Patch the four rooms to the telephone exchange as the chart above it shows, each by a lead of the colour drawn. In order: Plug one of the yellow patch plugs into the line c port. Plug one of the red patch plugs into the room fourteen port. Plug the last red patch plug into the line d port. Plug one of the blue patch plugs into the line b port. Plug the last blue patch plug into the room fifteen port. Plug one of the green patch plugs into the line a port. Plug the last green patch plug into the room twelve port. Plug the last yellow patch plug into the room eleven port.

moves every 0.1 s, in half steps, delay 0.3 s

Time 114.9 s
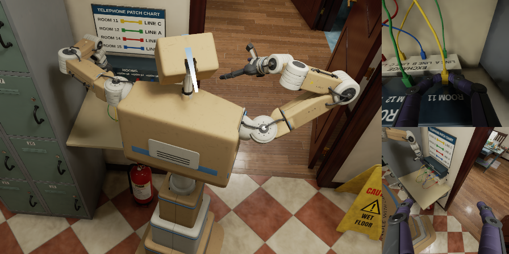C548 R555696504455560566577488563126t500426646i500574647e635677457 L400796601503595530400500509009t500512645i500487646e386714531

hold
L502496515504500499500t500475486
hold
hold
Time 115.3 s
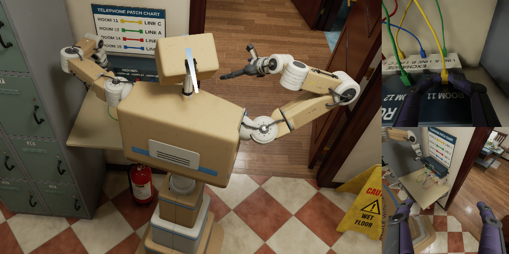C548 R555696504455560566577488563126t500426646i500574647e635677457 L401796602503595530400500509008t500512645i500487646e387714532

L502496507
L501496498
L502498494
L500498494
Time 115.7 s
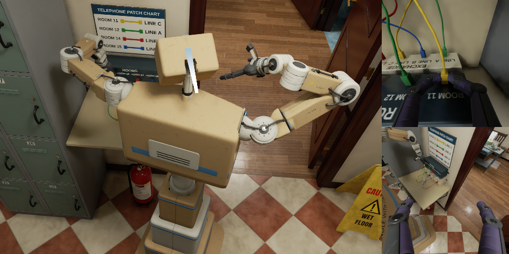C548 R555696504455560566577488563126t500426646i500574647e635677457 L401796602503595531400501509008t500512645i500487646e386714532

L502496494
L502496494
Lt500477488i500534480
Lt500483492i500526487
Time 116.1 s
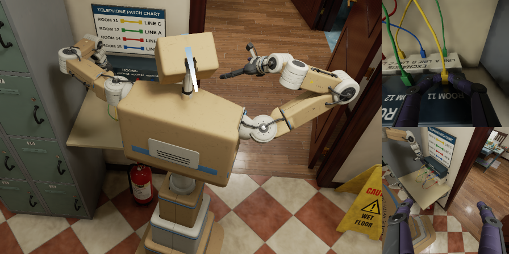C548 R555696505455560566577489563126t500426646i500574647e635677457 L401796602503595531400501509008t500512645i500487646e385714530

Lt500489496i500517493
Lt500496499i500506498
Lt500501500i500499500
Lt500502499i500497500
Lt500504499i500496499
Lt500513500i500489500
Lt500511501i500489500
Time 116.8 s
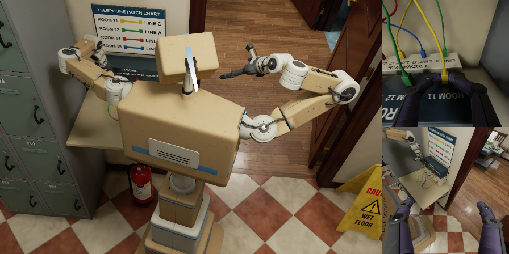C548 R555696505455560566577488563126t500426646i500574647e635677456 L401796602503595532400501509012t500514646i500485647e385714530

Li500493501
Li500498500
Lt500501500
L502494494
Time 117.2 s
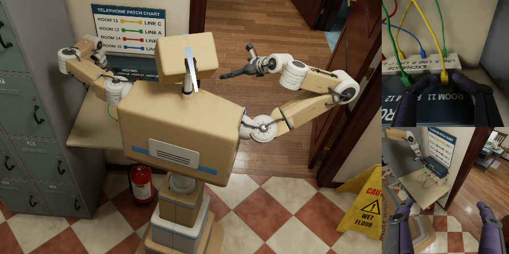C548 R555696505455560566577488563126t500426646i500574647e635677456 L400796602503595531400501509033t500525646i500475647e385714530

L501482482
L497468464
L489454439
L477450422499500502500
L463458412
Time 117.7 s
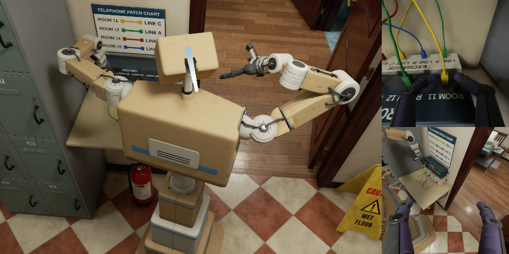C548 R555696505455560566577489563126t500426646i500574647e635677456 L400794600503595532400501509035t500526646i500474647e382713527

L450470408
L439480408
L436486411e474510409
L441490416e479508414
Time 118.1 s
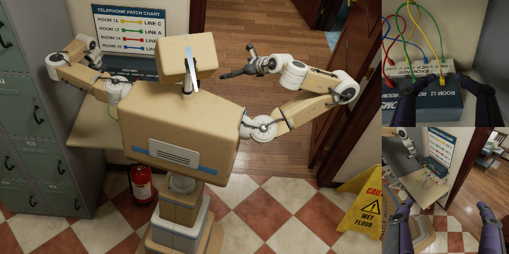C548 R555696505455560566577488563126t500426646i500574647e635677456 L395786584502595532400499508035t500526646i500474647e373712510

L449490427e485498424
L464492449e493490449
L479494468e497490470
L492494483
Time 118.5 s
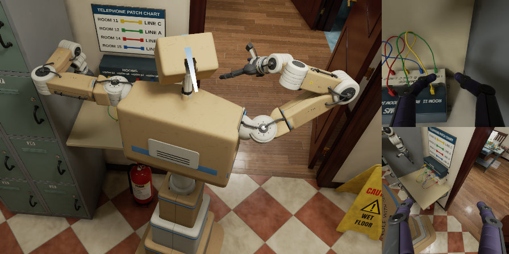C548 R555696505455560566577489563126t500426646i500574647e635677456 L382784567502595532400500509035t500526646i500474647e368713492

L498496493
hold
hold
hold
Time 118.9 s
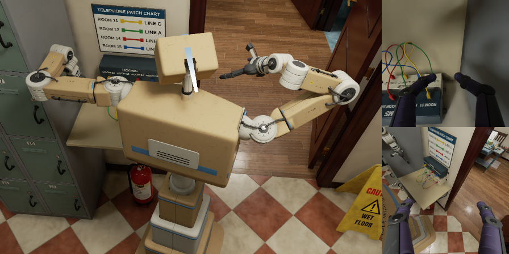C548 R555696505455560566577489563126t500426646i500574647e635677457 L378783562503595532400500509035t500526646i500474647e368712488

hold
hold
hold
hold
